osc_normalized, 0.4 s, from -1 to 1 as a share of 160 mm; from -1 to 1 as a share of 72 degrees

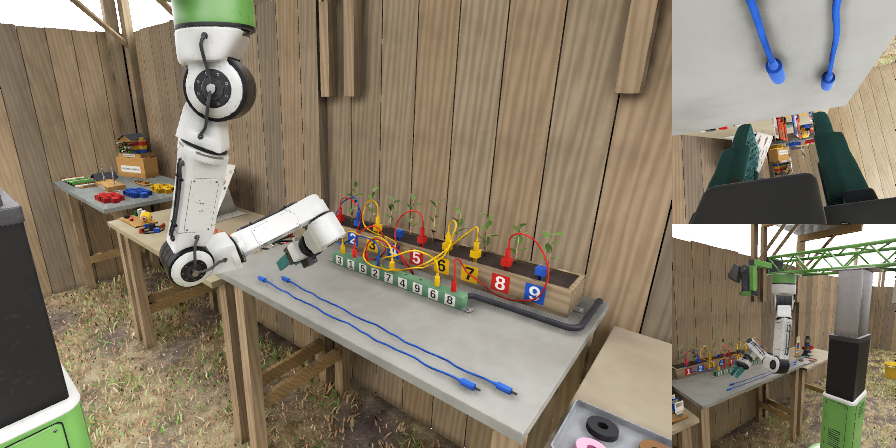R 595 165 69, 3 78 -62, -100 4 0, 44. Base. Camera -93 -712 538, 68 67 -30, 70 -72 -2

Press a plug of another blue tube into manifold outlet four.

[0.000, 0.039, -0.138, 0.006, -0.003, 0.007, 0.55, 0.000, 0.000, 0.000]
